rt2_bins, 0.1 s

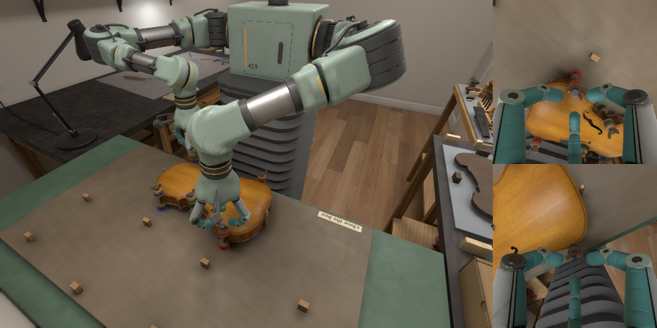R 361 -124 946, 0 1 -100, -86 -51 0, 38, tips 0 -27 133, 24 14 133, -23 14 132. L 561 112 945, 0 0 -100, 88 -48 -1, 38, tips 0 27 132, 23 -13 132, -23 -14 133. Base. Camera 850 332 1392, -69 -37 -62, -47 88 0

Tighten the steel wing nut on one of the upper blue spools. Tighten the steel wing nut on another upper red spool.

0 128 129 127 128 128 130 186 128 128 128 128 128 128 128 128 128 128 128 128 126 128 130 187 128 128 128 128 128 128 128 128 128 128 128 128
